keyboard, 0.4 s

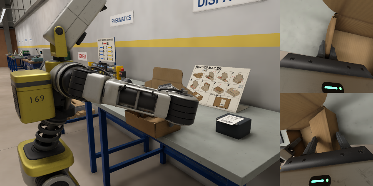R 124 363 958, 9 81 57, 52 45 -72, 62. L -3 399 1155, 37 89 28, 59 1 -81, 9. Base. Camera 431, 0 23 97, 100 2 0

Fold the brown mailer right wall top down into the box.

R> d7 f21 w1 k15 e1 l14 x23 L> x9
